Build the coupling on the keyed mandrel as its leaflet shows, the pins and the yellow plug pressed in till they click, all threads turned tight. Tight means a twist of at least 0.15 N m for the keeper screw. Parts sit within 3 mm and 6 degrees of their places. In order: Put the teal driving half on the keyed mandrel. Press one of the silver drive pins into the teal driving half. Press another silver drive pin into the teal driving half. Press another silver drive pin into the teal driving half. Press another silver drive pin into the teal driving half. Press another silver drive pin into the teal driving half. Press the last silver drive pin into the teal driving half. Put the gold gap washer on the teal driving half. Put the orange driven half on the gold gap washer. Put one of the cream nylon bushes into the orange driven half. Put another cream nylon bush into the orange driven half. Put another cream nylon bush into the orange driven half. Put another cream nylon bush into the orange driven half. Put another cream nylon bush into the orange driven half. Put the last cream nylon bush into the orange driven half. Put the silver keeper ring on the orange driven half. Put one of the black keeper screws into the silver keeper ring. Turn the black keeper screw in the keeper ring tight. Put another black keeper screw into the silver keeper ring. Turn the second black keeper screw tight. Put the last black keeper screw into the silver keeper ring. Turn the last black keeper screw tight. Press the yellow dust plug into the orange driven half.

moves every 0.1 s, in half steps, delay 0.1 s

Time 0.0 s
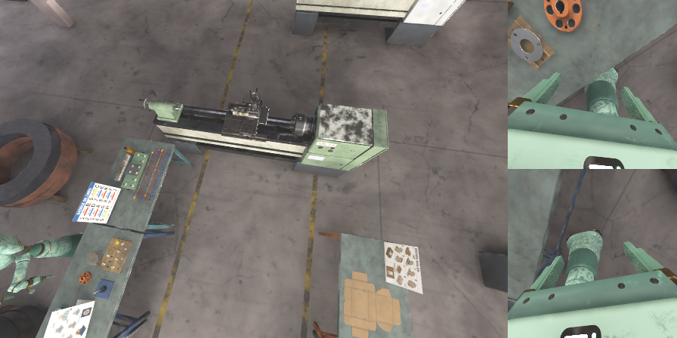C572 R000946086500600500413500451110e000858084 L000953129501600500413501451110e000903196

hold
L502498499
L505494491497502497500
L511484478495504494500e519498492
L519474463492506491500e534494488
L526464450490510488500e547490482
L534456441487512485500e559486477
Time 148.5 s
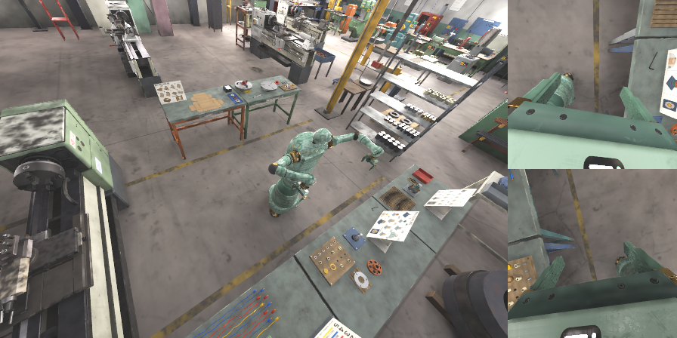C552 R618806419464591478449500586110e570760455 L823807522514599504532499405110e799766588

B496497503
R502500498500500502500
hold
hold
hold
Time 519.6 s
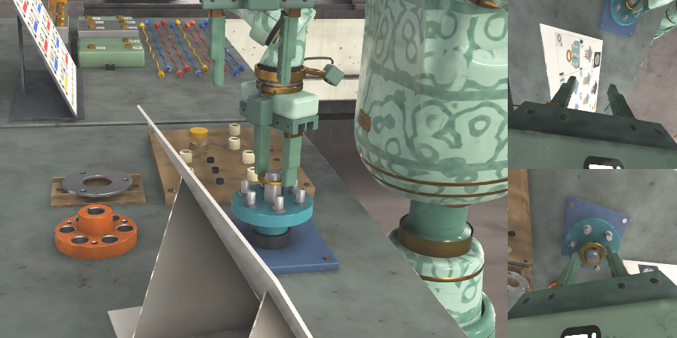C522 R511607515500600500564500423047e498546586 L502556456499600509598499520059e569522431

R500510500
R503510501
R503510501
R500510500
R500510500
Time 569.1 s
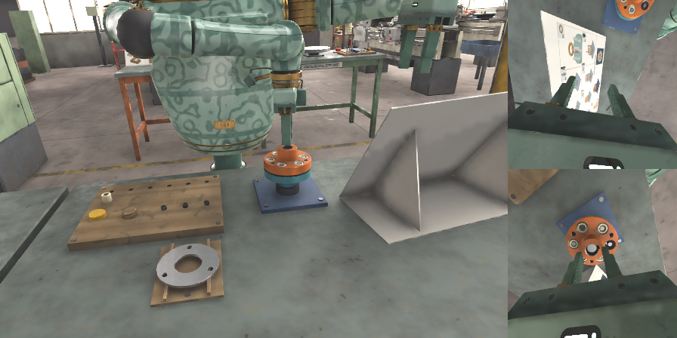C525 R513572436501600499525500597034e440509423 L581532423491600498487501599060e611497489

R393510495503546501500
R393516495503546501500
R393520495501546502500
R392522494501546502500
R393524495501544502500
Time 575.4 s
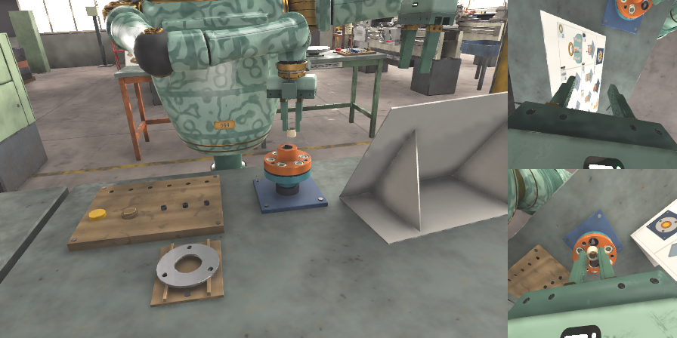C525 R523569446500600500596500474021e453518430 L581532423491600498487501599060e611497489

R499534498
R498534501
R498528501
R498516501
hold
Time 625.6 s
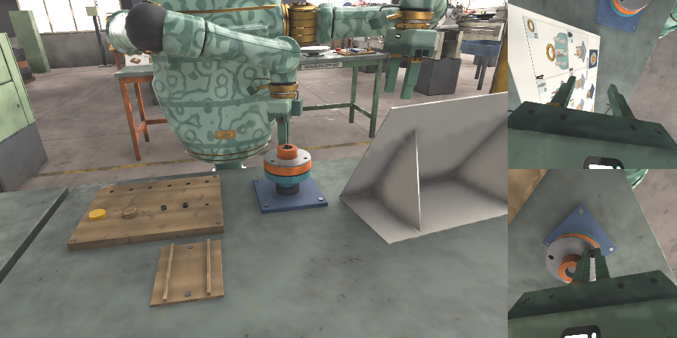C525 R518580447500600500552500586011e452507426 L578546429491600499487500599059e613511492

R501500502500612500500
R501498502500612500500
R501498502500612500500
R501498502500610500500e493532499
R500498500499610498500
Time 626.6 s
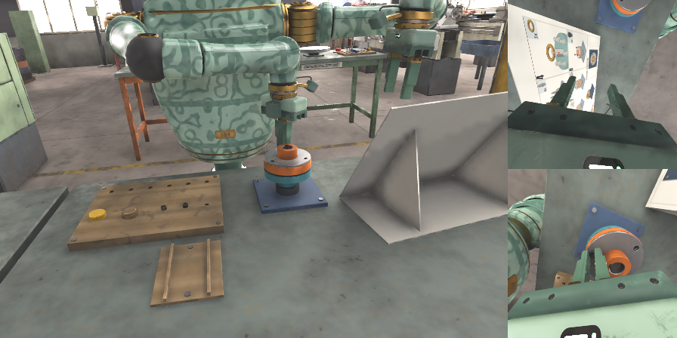C525 R518580447500600499559500420019e450520425 L578546429491600499487500599059e613510492

hold
R498500501
hold
hold
R500500500500454500500
R500500500500408500500
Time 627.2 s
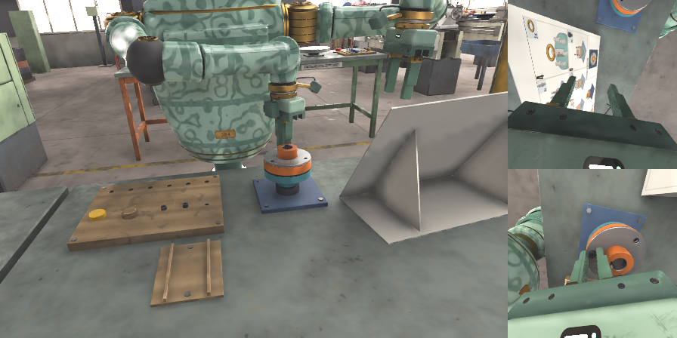C525 R518580447500600500551500414017e449521426 L578546429491600499487500599059e613510492

R498498501500390500500
R499498503500388500500
R499500503500388500500
R500500500500388500500
R500498500500390500500
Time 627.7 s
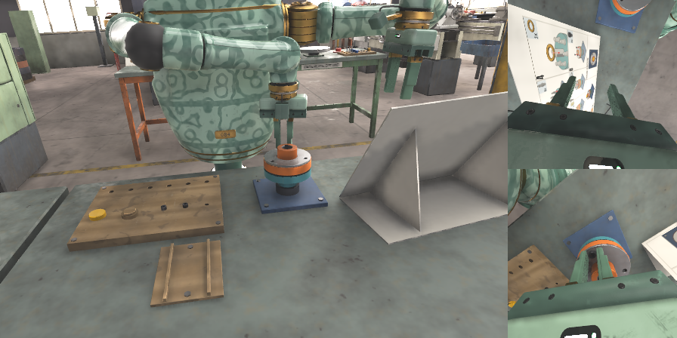C525 R518581447500600500600500503017e451511425 L578546429491600499487500599059e613510492

R498498501500390500500
R498498501500388500500e503484501
R498500501500388500500
R500500500500388500500
R500498500500390500500
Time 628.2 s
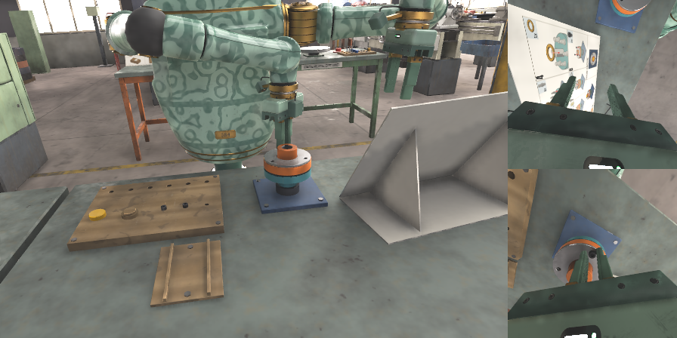C525 R518580447500600500557501582017e452507426 L578546429491600499487500599059e613511492

R500498500500390500500
R499500503502388499500
R498500501502388499500
R498500501500396500500
R500498500500436500500
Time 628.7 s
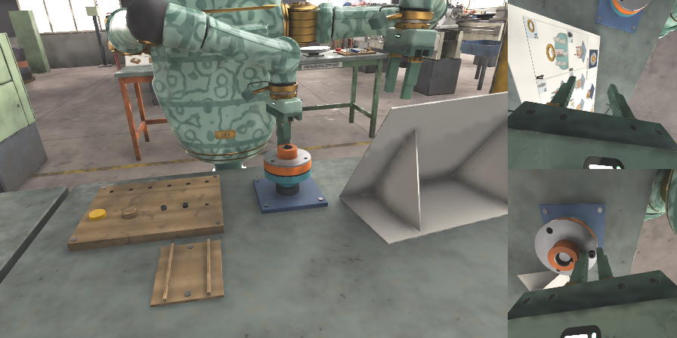C525 R517580447500600500449500586017e453501427 L578546429491600499487500599059e613511492

R501498502500476500500
hold
R500500500500500500483
hold
hold
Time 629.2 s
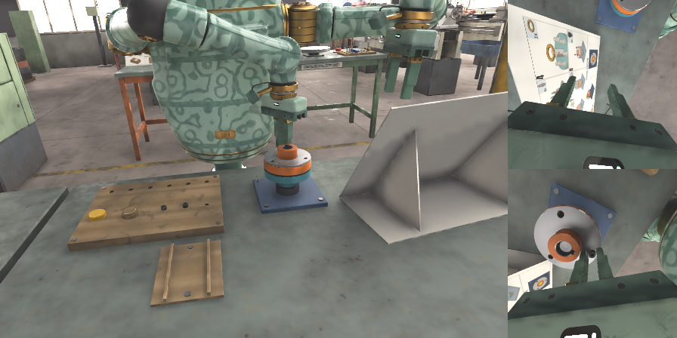C525 R518580447500600500433500574011e453500427 L578546429491600499487500599059e613511492

hold
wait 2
R498500501500548500500
R498500501500594500500
R498500501500610500500e493522494
R498500501500610500500
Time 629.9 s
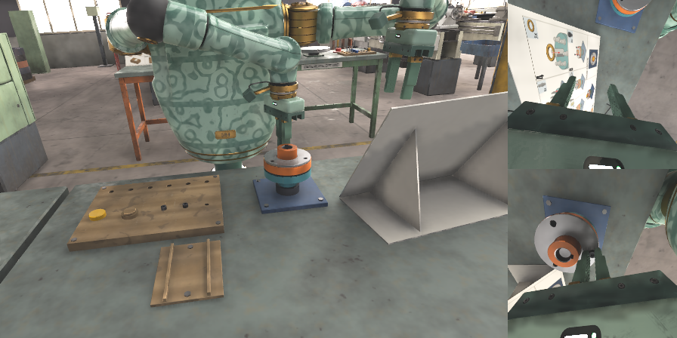C525 R518580447500600500472500596011e453503427 L578546429491600499487500599059e613511492

R498500501500610500500
R498500501500612500500
R500500500500612500500
R500500500500612500500
R500498500500612500500
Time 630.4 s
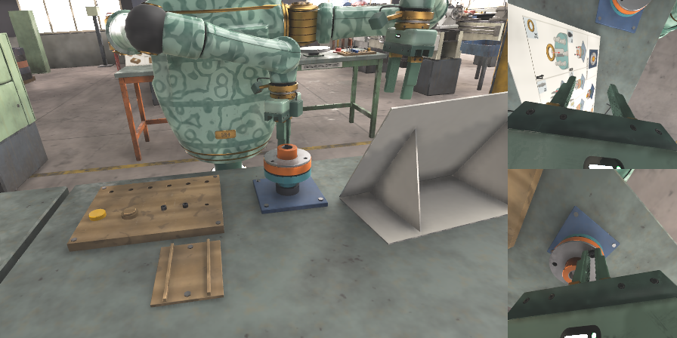C525 R518580447500600500568500573011e451508426 L578546429491600499487500599059e613511492

R500498500500606500500
R498498501500580500500
R498500501500474500500
hold
R500500500500478500500
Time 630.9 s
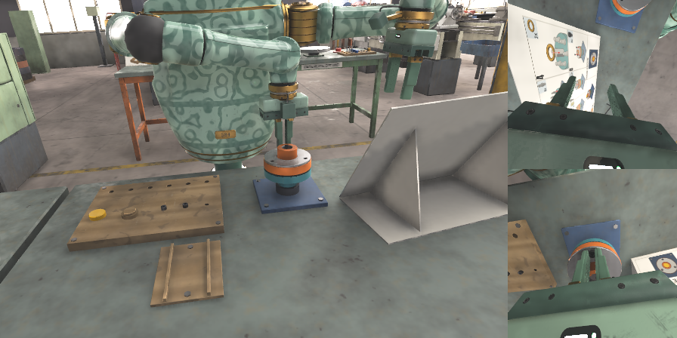C525 R518580447500600500595500532011e451510425 L578546429491600499487500599059e613511492

hold
hold
R501498502500522500500
R501498502500540500500
R500498500500530500500
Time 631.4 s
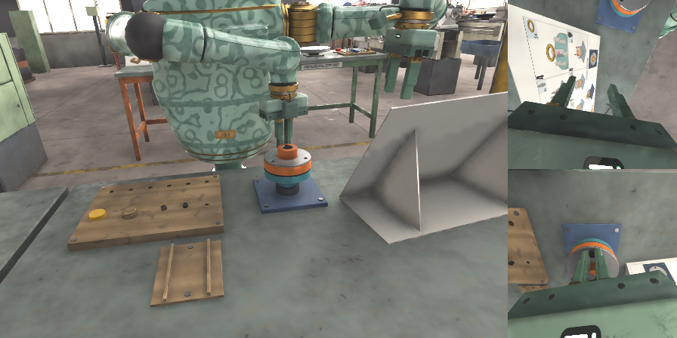C525 R518580447500600500595501532011e451509426 L578546429491600499487500599059e613511492

hold
hold
hold
R498500501500502500510
R498500501500502500506
hold
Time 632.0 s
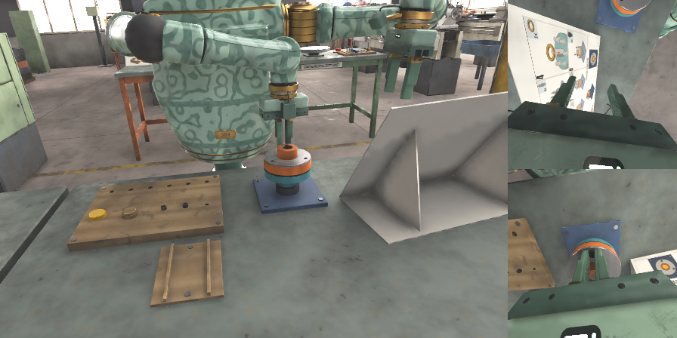C525 R518580447500600500597500523015e451510425 L578546429491600499487500599059e613511492

hold
R501490502
R500474500
R490464497500490500500
R474464489500476500500
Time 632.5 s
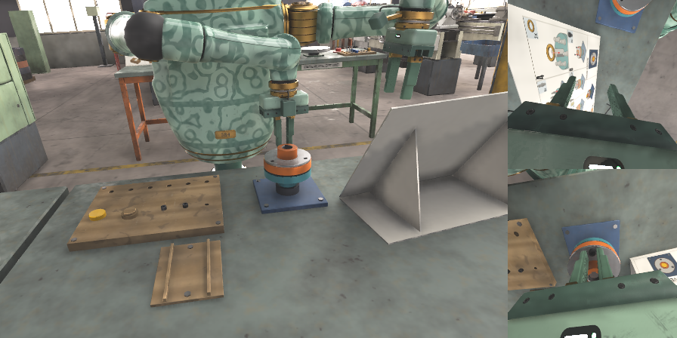C525 R518578447500600500597500523017e451509425 L578546429491600499487500599059e613511492

R452472478500458500500
R430490470500438500500
R416508462500424500507
R413520459500420500500
R415530461501420502500
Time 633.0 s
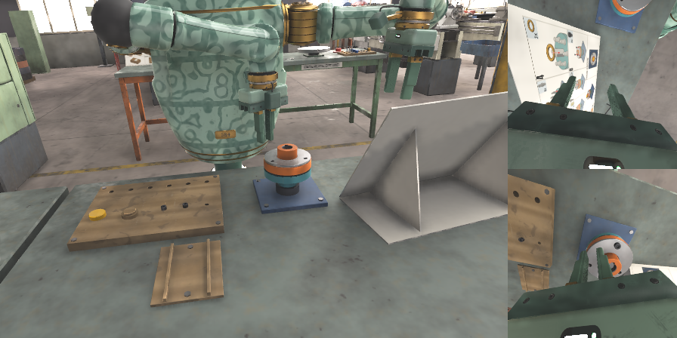C525 R503573441500600500577500563018e436502420 L578546429491600499487500599059e613511492

R416536462501420502500
R416540462500422500500
R415542461498422501500
R415544461498422501500
R416544462501422502500
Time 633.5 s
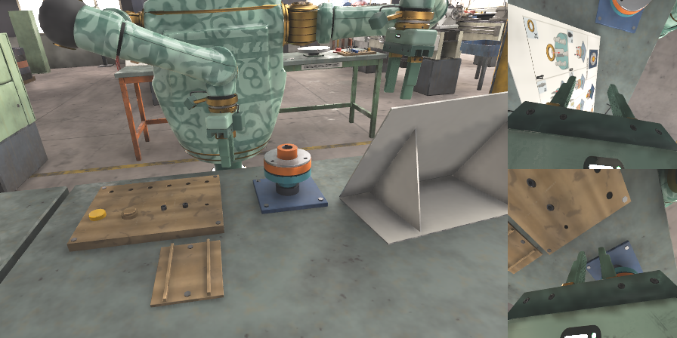C525 R478585429500600499507501600024e411501418 L578546429491600499487500599059e613511492

R419542464501424502500
R421540465500428500500
R434536470500440500500
R453528480498456501500
R474516489499474503500
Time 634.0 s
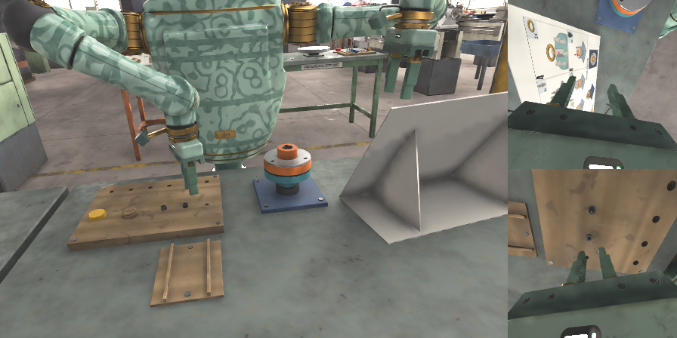C525 R458596420500600500446500584024e398501420 L578546429491600499487500599059e613511492

R491506495
hold
hold
hold
R500512500499500498500
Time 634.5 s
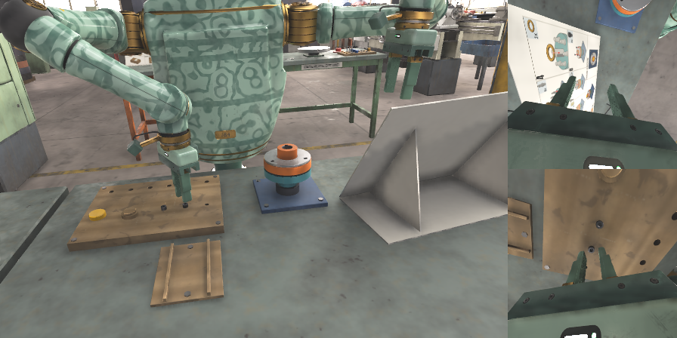C525 R456597419499600500440500580024e397501420 L578546429491600499487500599059e613511492

R501524497
R499522498502498499500
R500516500
R500508500500500500500
R499502503500502500476
